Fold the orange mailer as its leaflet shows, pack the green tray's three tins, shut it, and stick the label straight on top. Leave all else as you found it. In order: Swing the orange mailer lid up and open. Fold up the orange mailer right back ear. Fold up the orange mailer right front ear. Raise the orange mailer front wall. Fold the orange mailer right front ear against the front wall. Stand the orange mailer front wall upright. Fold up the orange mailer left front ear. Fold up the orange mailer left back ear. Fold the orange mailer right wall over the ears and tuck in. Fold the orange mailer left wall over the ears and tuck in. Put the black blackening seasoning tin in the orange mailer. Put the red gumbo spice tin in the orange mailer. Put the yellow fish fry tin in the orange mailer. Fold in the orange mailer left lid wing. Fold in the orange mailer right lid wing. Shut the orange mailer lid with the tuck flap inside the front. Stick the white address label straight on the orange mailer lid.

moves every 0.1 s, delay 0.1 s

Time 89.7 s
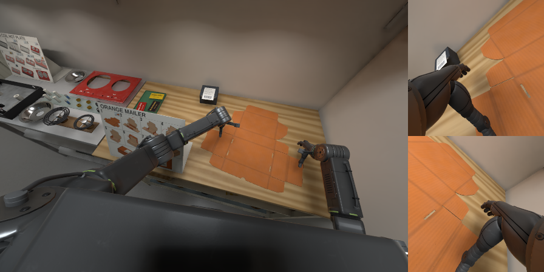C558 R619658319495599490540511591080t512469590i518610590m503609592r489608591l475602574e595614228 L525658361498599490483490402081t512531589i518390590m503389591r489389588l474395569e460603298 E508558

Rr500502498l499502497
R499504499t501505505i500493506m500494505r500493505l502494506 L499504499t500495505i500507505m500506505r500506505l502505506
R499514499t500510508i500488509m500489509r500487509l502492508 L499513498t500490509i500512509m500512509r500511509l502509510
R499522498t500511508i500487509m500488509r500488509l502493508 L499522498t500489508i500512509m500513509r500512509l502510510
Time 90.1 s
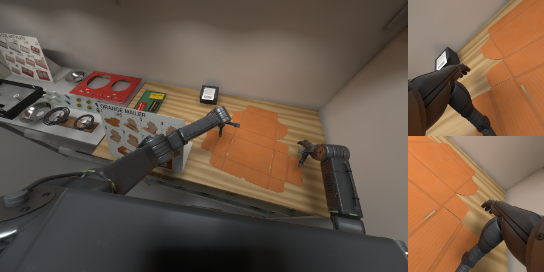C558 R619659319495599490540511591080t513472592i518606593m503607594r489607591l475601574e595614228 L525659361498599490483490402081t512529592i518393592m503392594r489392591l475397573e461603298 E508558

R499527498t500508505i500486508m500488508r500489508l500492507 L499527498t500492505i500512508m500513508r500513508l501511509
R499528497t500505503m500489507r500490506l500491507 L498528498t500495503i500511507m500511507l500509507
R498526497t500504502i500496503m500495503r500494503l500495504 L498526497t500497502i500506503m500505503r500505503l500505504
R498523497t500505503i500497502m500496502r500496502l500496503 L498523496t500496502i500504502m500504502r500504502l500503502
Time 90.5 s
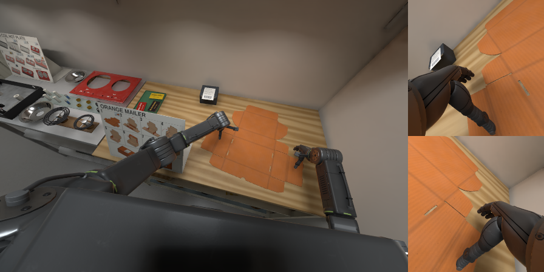C558 R619667318495599490540511591080t513482599i518591603m503593604r489592601l476590584e593615229 L525667361498599489483489402081t512518599i518408603m503408604r489407600l476410584e464604296 E508558

R497520497t500506503i500498501 L498520496t500494503e508499499
R498514498t500506501i500493502m500495501 L498515497t500496502i500502501m500502501e506497501
R499508498t500501500i500499500m500499500 Lt500483504i500512504m500506501
Rt500507502i500498501m500498501 Lt500498501i500501500m500499500
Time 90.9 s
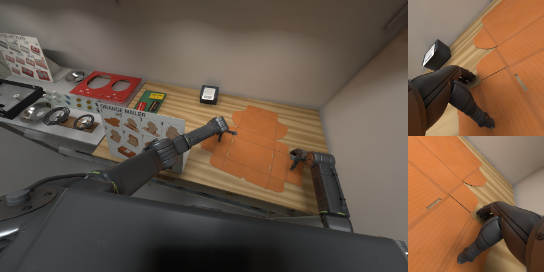C558 R619673318496600491540510591080t513489602i518587605m503590605r489590602l476588586e592616230 L525673360498600490483490402081t512512602i518411604m503410605r489410602l476412585e465604296 E508558

R499504499499500500500t500500501i500503499m500499501 Lt500488503i500505501m500504501
Lt500506499i500494498m500500501
Li500493498
Rm500498501 L498504499498499500500i500491497m500500501
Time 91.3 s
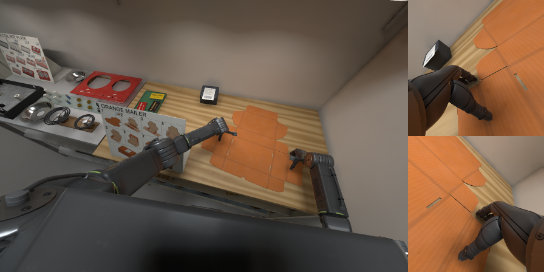C558 R619673319497600492540509591080t512490603i517586605m504591604r489590602l476588586e592617230 L525673361498600492483491402080t512506604i517416606m503410604r489410602l476412585e466604297 E508558

R497502495 L497503495i500496498
R496501491m500498502 L495502491
R494501489 L493501487i500499500
R493501487498499501500m500495502 L490501483m499503502
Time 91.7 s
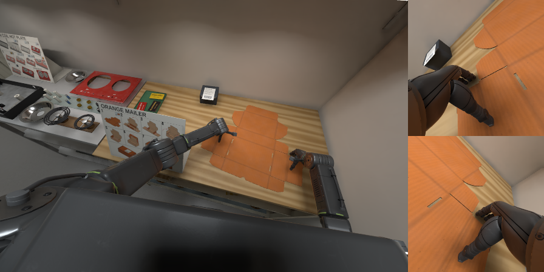C558 R618673317497600492540509591080t512489603i517586605m504594604r489590602l476588586e591617227 L524673359499600492484491402081t512511603i517413605m504406604r489410602l476412585e463605295 E508558

R490501481498498501500m500492502 L485501475m499507502
R487501475498497501500m500491502 L480501466m499508502
R483501468499496501500m500490502 L475502454m499509502
R480501463499495501500i500504499m500490502 L471502446
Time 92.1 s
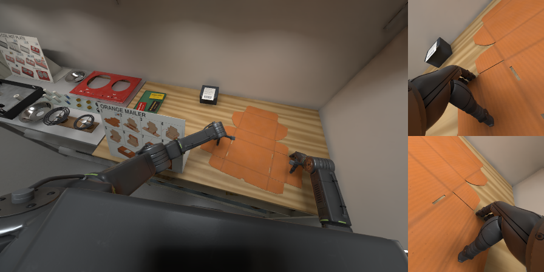C558 R615673311497600492538509592080t512489603i517587605m503593605r489590602l476588586e590616220 L520673351499600492484491402081t512511603i518410604m503407605r489410602l476412585e453611291 E508558

R478502458498494501500 L468502439m500507502e449517472
R477502455498494501500m500493501 L466502435m500507501e449514470
R476502455498494501500m500494501 L465502434e451511469
R477502457498494501500i500499500 L467502436m500506501e455508468
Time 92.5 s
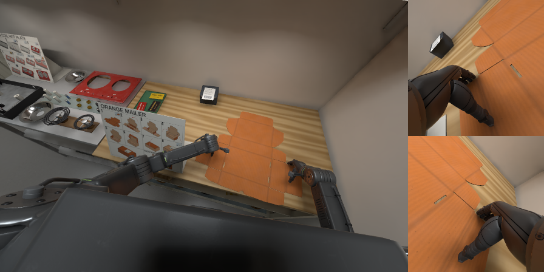C558 R609673299497600492532509594080t512489603i517590604m503589605r489590602l476588586e589614206 L511673333499600492484492402081t512511603i518410604m503411605r489410602l476412585e437616281 E508558

R478502461498494501500 L470502442e462505471
R481502466498495501500m501496501 L475502449m500504501
R485502474498496501500 L480502461m500503501
R489502481 L486502472m499503501
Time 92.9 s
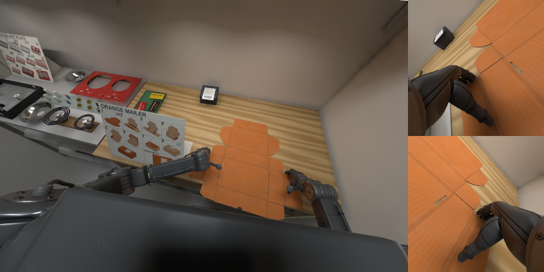C558 R602673287498600491526509596080t512489603i517589604m503589605r489590602l476588586e587611196 L501673315499600492484492402081t512511603i518410604m504411605r489410602l476412585e426617273 E508558

Rm501496501 L491502483
hold
R498502496
hold
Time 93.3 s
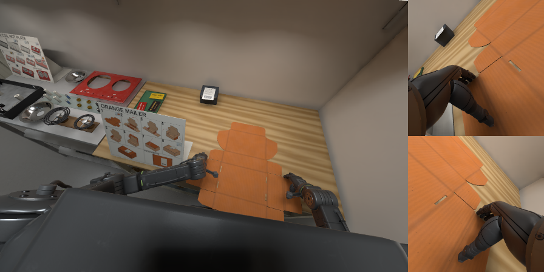C558 R601673285498600491525509596080t512489603i517589604m503590605r489590602l476588586e586610194 L500673311499600491484491402081t512511603i518410604m503409605r489410602l476412585e423617271 E508558

hold
hold
R498502496 L498502496m499507501
R497502494 L497502494
R496502493 L496502493
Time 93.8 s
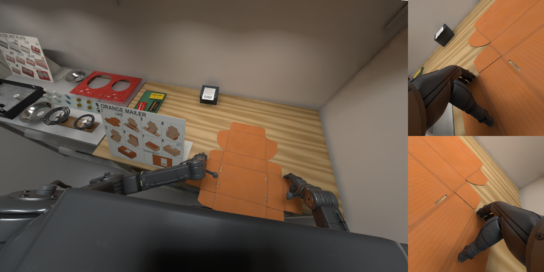C558 R601673284498600491525509596080t512489603i517589604m503591605r489590602l476588586e586609193 L499673310499600491484491402081t512511603i518410604m503410605r489410602l476412585e423617270 E508558

R496502492m501493501 L496502493
L497502494
hold
Lm500507502
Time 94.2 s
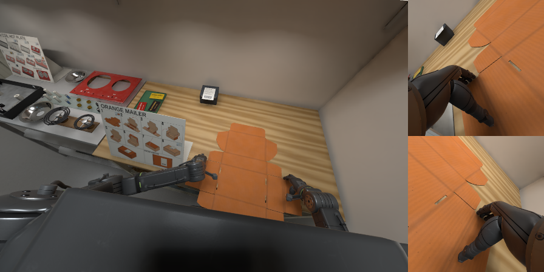C558 R600673283498600491525509596080t512489603i517589604m504590605r489590602l476588586e586609192 L499673309499600491484491402081t512511603i518410604m503410605r489410602l476412585e422617270 E508558

hold
hold
R501481503498501502500t500505502i500497502m500493501r500494500l500496502 L505489494500504499500
R503464509497504506500t500510502i500491502m500489501r500489500l501492504 L514477487501510498500m501507501
R509459519495514519500t500510501i500491501m499501500r500489500 L527475474504519497500
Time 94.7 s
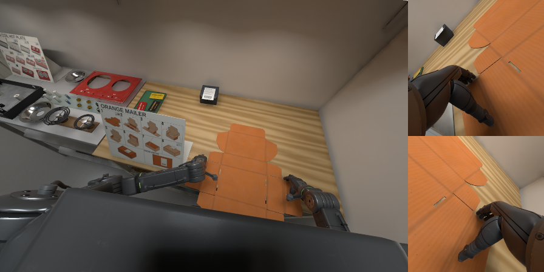C558 R600669283496599490526511596079t512493604i517586605m504583606r490584603l476584588e588608193 L500670307499600492480491402081t512511603i518410604m503416606r489410602l476412585e422617270 E508558

R513468526493524532500t500510500i500490500r500489500 L537483461507528496500m500496499e504501501
R515479532491532542500i500489500r500490500l500496502e527504545 L544492450509533494500m500494499e507503498
R516485534490535546500t500505499i500495500r500496500l500491502e536494547 L548498445510536494500e510504498
R517488535489537548500t500505499i500495500m500501500r500496500e543483544 L548501443510537493500e513505498
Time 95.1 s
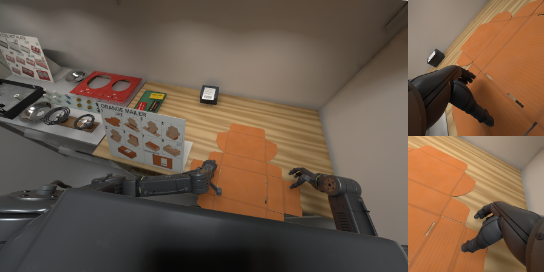C558 R604660294448585490546538580063t513504605i517573605m503587605r490572602l477574592e596609205 L516666292503600502445503417081t512511603i518410604m503411605r489410602l476412585e424618269 E508558

R518490534489537548500t500502500i500497500m500497500r500502500l500499500e539481541 L546503445510536493500
R518491533489538548500t501518499i500488499m500491500r500501500l500502500e529485539 L536510455509529494500
R517492532489538547500t500502500i500498500m500496500r500498500l500499500e520489537 L524516467508520493500
R515492532489539547500t500500499m500494500e513493535 L511519481513510485500
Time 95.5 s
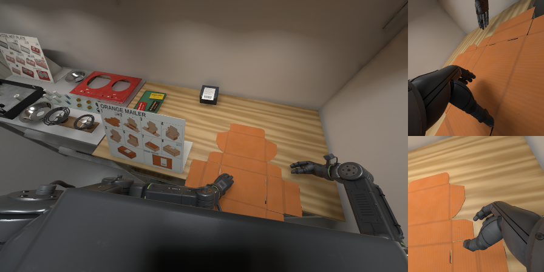C558 R607657304414551508546569557045t513515605i517565605m503581605r490572603l477574592e606604218 L526669279510599509424514436081t512511603i518410604m503411605r489410602l476412585e428620268 E508558

R514493532489539547500m500491500e505499534 L501518489517505478500
R512495532489538547500t500498500m500488500e497505533 L496513492515502480500
R508499532490536545500t501512499i500494500m500499500e492508532 L495508493509502488500
R501513536492528534500t502529494i500485498m500497500e487511540 Lt501499501
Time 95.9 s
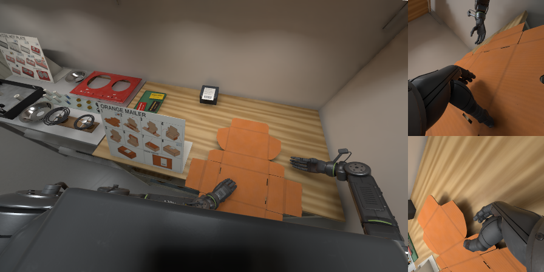C558 R611654316410505543520593532045t513512604i517567605m503572606r490569603l477571592e607605229 L528673277529593523427537443081t512511603i518410604m503410605r489410602l476412585e425621260 E508558

R493525539495518522500t500497500i500502500m500497500
R483524536 Lt502499500
R474515530499504504500
R470506523i500503500
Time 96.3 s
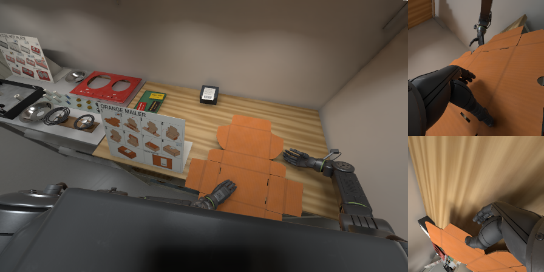C558 R608660328418490556506597525044t513512604i517568605m503569606r490569603l477571592e601608242 L527673277531592524427539444081t513511603i518410604m503410605r489410602l476412585e424621259 E508558

R468501519 L499500499499500501500
R469500518 L502501501495500506500
R470500517 L505502503490500513500
R479500513 L506502503485500519500
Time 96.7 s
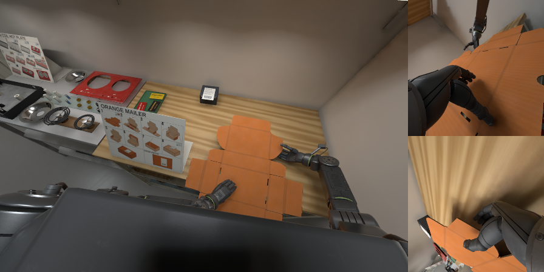C558 R597661335418491557506597525047t513509604i517569605m503569606r490569603l477571592e598611244 L528674278523596518424529441081t513511602i518410604m503410605r489410602l476412585e426621262 E508558

L507502503483500522500
L507502502482500523500t501499500
R498498499 L506503501483501522500t500500499
R498494497504497498500 L504504500487501517500t500501499
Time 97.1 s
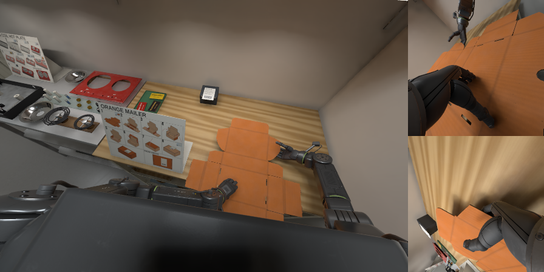C558 R596661336418491557506597525047t513509604i517570605m503570606r490570603l477571592e597611244 L530674278502600502421503438081t513512602i518410604m502410604r489410602l476412585e435621270 E508558

R498488496508493495500 Lt500502499
R498480492515488492500 Lt500499501m503499502
R497472488521483489500r500499499 Lt500498502m503499503
R496467482526479487500m501498499 L499508498m504498503
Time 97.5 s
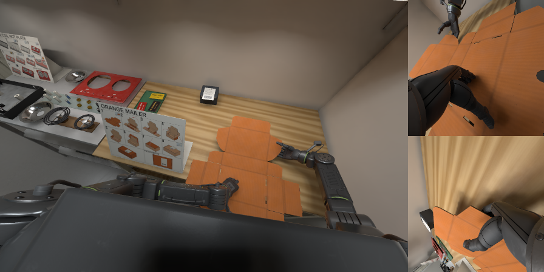C558 R595656334412490546510592539048t513509604i517570605m503570606r490570602l477572592e598611242 L531673278496600497421495439081t513512602i518410604m501411603r489410602l476412585e439621272 E508558

R496467479527478486500l500499500 Lt500499501m504498503
R497476483521483490500i500499500
Ri500498500 Lm505497503
hold
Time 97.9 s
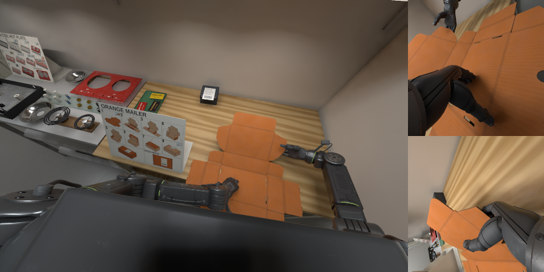C558 R594648328404493526511578562048t513509604i518570605m504570605r490570602l477571592e600610238 L531673278496600498421495439081t513511603i518410604m502412605r489410602l476412585e439621272 E508558

Rl500501500
Rm499497500 Lm506496502
hold
R498492492506495497500t500496500i500502500m499502500r500504501l500504500e508495493 Lm506495501
R494481478517485491500i500503500m500503500e519487481
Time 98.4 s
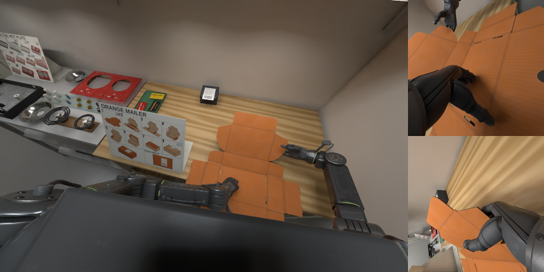C558 R594647328403493525511577563048t513509604i518570605m503569605r490570602l477572592e601610238 L531673278496600498421496439081t513511603i518410604m502412606r489410602l476412585e439621272 E508558

R491473465529476484500t500497500i500503500m500503500r500503500l500502500e527479471 Lm506494501
R489472455538471477500e525479465
R489476450544468472500e523477462 Lm506494500
R488481447548467469500e518478460 Lm506493500
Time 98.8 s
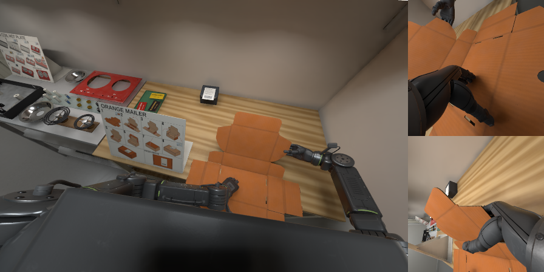C558 R591640316400509501505552585056t513506604i518575605m503574605r489573602l477575592e609604227 L531673278496600498421496438081t513511603i518410604m503412606r489410602l476412585e439621272 E508558

R489491446550466468500e515478462
R489503447551465470500i500497500e510481466 Lm507493500
R490515451549465472500i500496500e506485473
R491525458545466472500e501492478
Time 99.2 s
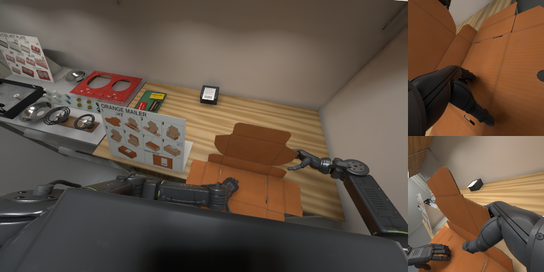C558 R587639299414548481480502598056t513506604i518576605m503573605r489573602l477575592e613597216 L531673279496600498421496438081t513511603i518410604m503411605r489410602l476412585e439621272 E508558

R490532466537471474500i500495500
R488536474527477478500
R488535482518483483500
R489533489513488486500i500496501
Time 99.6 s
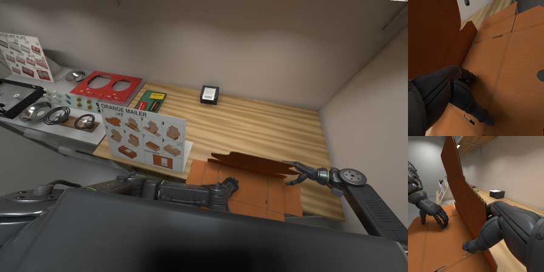C558 R585650288438577484448475582055t513506604i518573605m503573605r489573602l477575592e611598211 L531673279496600498421496438081t513511603i518410604m503410605r489410602l476412585e439621272 E508558

R491526493509491489500
R494518493506494490500i500497501
R495510494504496492500 Lm507493500
hold
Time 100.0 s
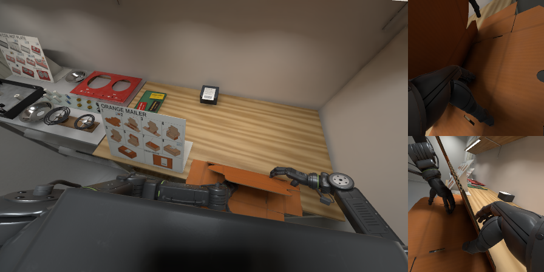C558 R582658286449585487437474574054t513505604i518571606m503573605r489573602l477575592e609599209 L531673279496600498421496438081t513511603i518410604m503410605r489410602l476412585e439621272 E508558

Ri500499500 Lm507494500
L501509498
R503498502498501503500i501500499
R506491505495504507500i501501499
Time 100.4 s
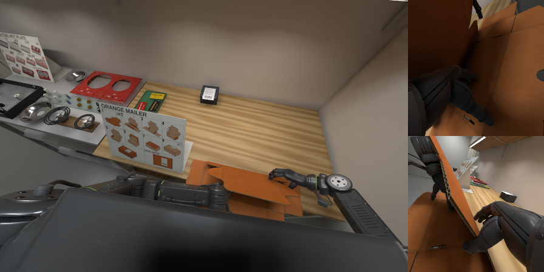C558 R582658285452587487436475573054t513505604i517571606m503573605r489573602l477575592e609599209 L531673279496600498421496438081t513511603i518410604m504409605r489410602l476412585e439621272 E508558

R510479510491508512500
R515466515486512517500 Lm506495500
R517459521478518522500
R515459528470524526500i499501500e512490516
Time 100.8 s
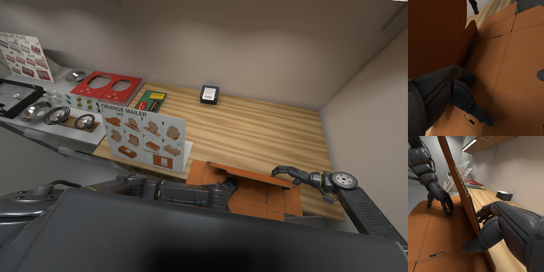C558 R584651288440578483446476581055t513505604i518572605m503573605r489573602l477575592e612598212 L531673279496600498421496438081t513511603i518410604m504409605r489410602l476412585e439621272 E508558

R513466535462529528500i499500501
R511474541457531527500 Lm505497501
R511485545455531527500
R511496547455531528500 Lm504497501
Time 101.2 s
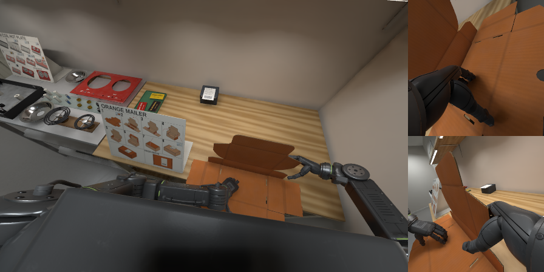C558 R587639299414548480478502598055t513506604i517573606m503573605r489573602l477575592e615596219 L531673278496600498421495438081t513511603i518410604m505408604r489410602l476412585e439621272 E508558

R511506547457530528500
R511515547459528527500 Lm504498501
R517515538474515513500
R528508522498495492500 Lm503498502
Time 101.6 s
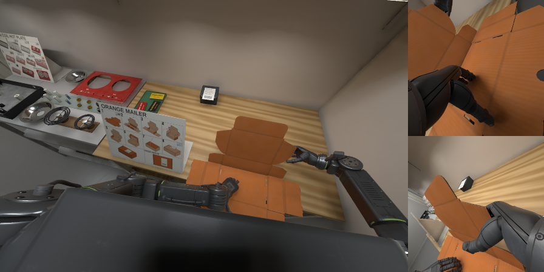C558 R590639314401512495501545589055t513506604i517573606m503573605r489573602l477575592e613599231 L531673278496600498421495438081t513511603i518410604m504409605r489410602l476412585e439621272 E508558

R537505504520477472500e512481534
R541509491533466461500e517473526 Lm503498502
R542521481538461457500e517473517 Lm503498501
R540536474540459456500e511482506 Lm503498501
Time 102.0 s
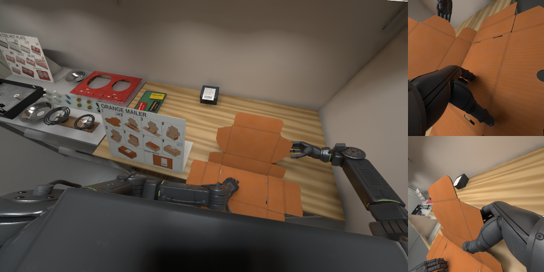C558 R601643316411541479490529595055t513506604i517573606m503573605r489573602l477575592e617593240 L531673278496600498421496439081t513511603i518410604m504409605r489410602l476412585e439621272 E508558

R537547470540458455500
R534554467540458455500
R533557466539457455500
R533558465539458455500 Lm503499501
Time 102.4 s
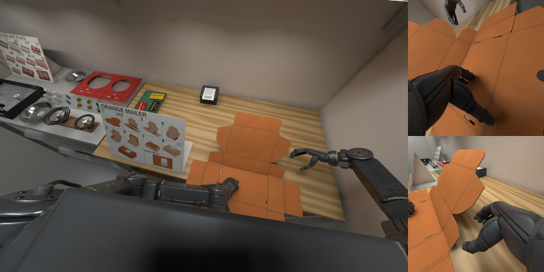C558 R615660306455586477454500589055t513506604i517573606m503573605r489573602l477575592e618591237 L531673278496600498421496439081t513511603i518410604m504409605r489410602l476412585e439621272 E508558

R528548470533464462500
R518531480521477475500 Lm502499501
R509515490510488487500
R503505497 Lm503499502
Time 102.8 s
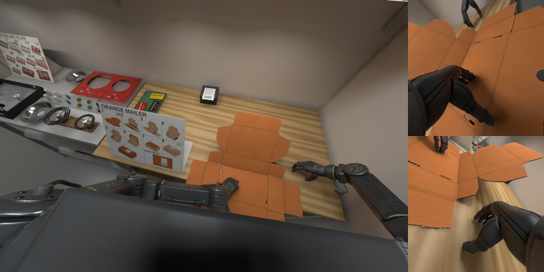C558 R624674298496600500425497566055t513506604i517573606m503573605r489573602l477575592e617593229 L531673278496600498421495439081t513511603i518410604m503409605r489410602l476412585e439621272 E508558

Lm503500502
hold
R498503500t499495500i500503499m500502500r500503500l500502499 Lt500498501i500502501m501503502r500504500
R482505500t499488500i500508500m500508500r500508500l500507497 Lt500492501i500508501m500509501r500509500l500504503
